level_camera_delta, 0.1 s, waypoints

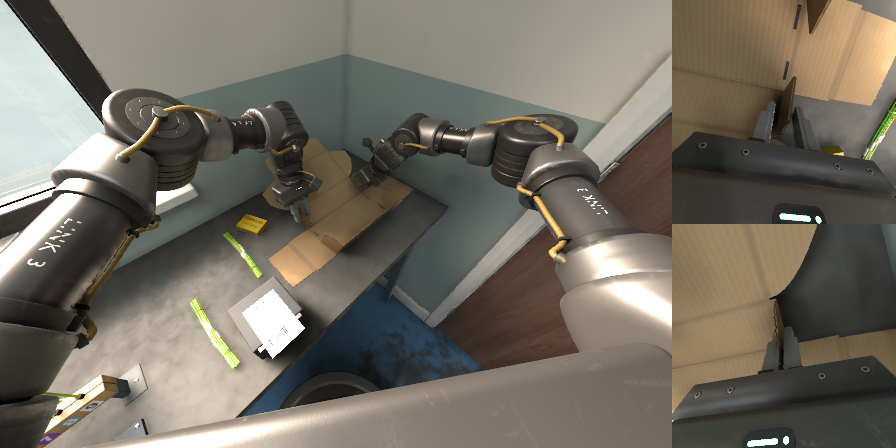R 83 518 630, -36 85 38, 73 0 69, 3. L -102 503 465, 12 98 -13, -73 0 -68, 26. Base. Head -9 49. Camera 554, 0 76 65, 100 0 0

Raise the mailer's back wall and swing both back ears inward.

R498502501505500505497 L498501502500500500497 B500500500 E496500
